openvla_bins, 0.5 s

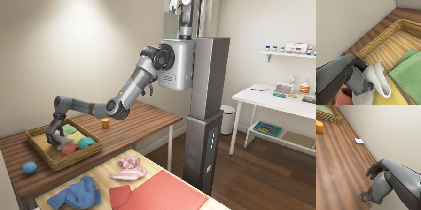R -88 -91 1604, 5 94 34, -96 -5 28, 50, tips 17 14 124, 27 80 125, 6 80 125, -16 80 121. L -557 195 1105, 17 83 54, 67 -49 55, 20, tips 13 -29 123, 25 -64 124, 6 -66 125, -14 -61 122. Base. Camera 1378, 2 -93 -36

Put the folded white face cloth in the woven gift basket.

128 128 128 128 128 128 133 128 128 128 128 128 128 128 128 128 128 128 128 128 134 131 128 128 128 14 128 128 128 128 128 128 128 128 128 128 128 128 128 128 128
